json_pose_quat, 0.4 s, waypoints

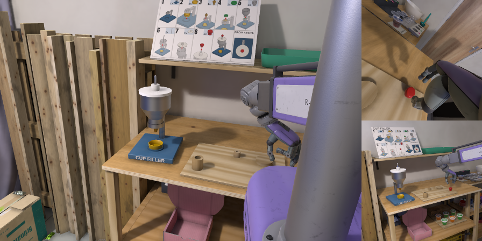R 532 66 887, 0 1 -100, -26 -97 -1, 45, tips 15 17 122, 24 77 123, 6 77 123, -9 32 78, -18 32 70. Camera -269 268 1300, 92 15 -36, 17 -99 3
{"arm": {"position": [0.532, 0.066, 0.887], "rotation": [0.003, -0.992, 0.130, 0.000], "gripper": 0.045, "thumb": [0.015, 0.017, 0.122], "index": [0.024, 0.077, 0.123], "middle": [0.006, 0.077, 0.123], "ring": [-0.009, 0.032, 0.078], "little": [-0.018, 0.032, 0.070]}}

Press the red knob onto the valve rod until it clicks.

{"arm": {"position": [0.532, 0.065, 0.884], "rotation": [-0.001, -0.991, 0.131, -0.002], "ring": [-0.009, 0.031, 0.078], "little": [-0.018, 0.033, 0.070]}}
